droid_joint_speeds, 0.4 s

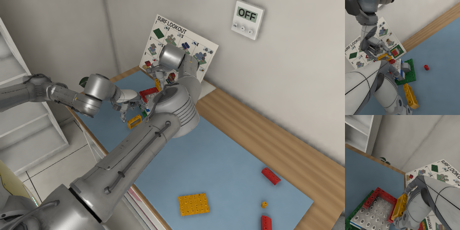R joints 95 17 -104 41 -39 42 140, 752 136 921, 0 0 -100, 43 90 0, 38, tips 12 13 134, 17 86 135, 7 49 67, -11 47 60. L joints 47 42 -55 130 29 -97 75, 576 113 877, 0 -1 -100, -100 5 0, 51, tips 11 -4 134, 16 -98 136, 7 -47 80, -11 -43 71. Torso joints 659. Base. Camera 182 -453 1585, 51 46 -73, 66 -75 0

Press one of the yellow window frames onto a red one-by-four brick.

[-0.02, -0.02, -0.01, -0.02, 0.00, 0.00, 0.01, 0.78, 0.000, 0.000, 0.000, 0.000, 0.000, 0.000, 0.000, 0.000, 0.000, 0.000, 0.000, 0.000, 0.00, 0.00, 0.00, 0.00, 0.00, 0.00, 0.00, 0.51, 0.000, 0.000, 0.000, 0.000, 0.000, 0.000, 0.000, 0.000, 0.000, 0.000, 0.000, 0.000, 0.000, 0.000, 0.000, 0.000]
